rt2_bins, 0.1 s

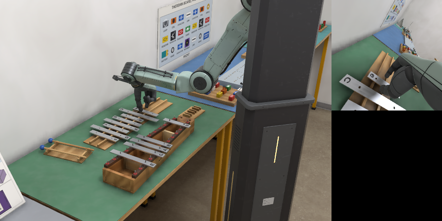R 519 318 47, 2 -2 -100, 65 -76 3, 14, tips 20 33 149, 20 80 150, 8 52 89, -13 48 80. Base. Camera -1387 787 994, 86 -26 -44, -28 -96 3

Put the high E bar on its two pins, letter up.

0 128 128 126 128 128 128 222 128 128 128 128 128 128 128 128 128 128 128 128 128 128 128
